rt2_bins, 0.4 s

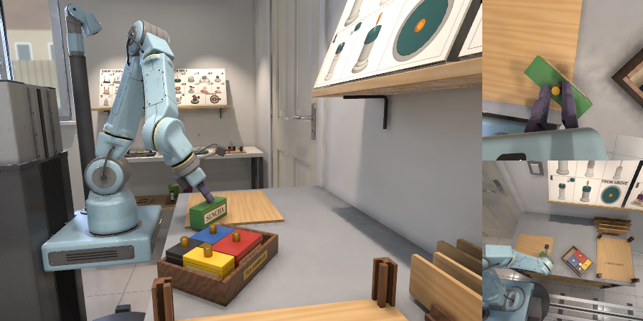R 356 -208 77, 51 13 -85, 27 -96 2, 19. Base. Camera 333 -955 291, 14 98 -16, 99 -15 -2

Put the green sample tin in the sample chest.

0 127 130 127 128 128 128 233 128 128 128
